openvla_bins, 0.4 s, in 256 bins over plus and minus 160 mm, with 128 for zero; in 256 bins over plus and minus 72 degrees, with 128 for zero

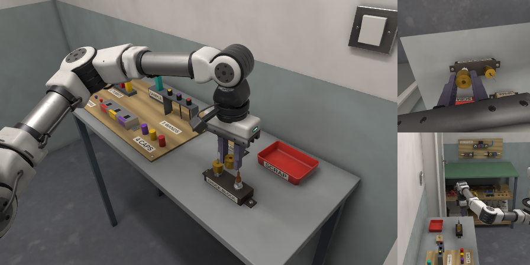R 72 63 664, 5 82 57, -76 -34 56, 27. Base. Camera 566, -5 -82 -57

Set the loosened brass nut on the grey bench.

118 134 121 132 190 171 32 128 128 128
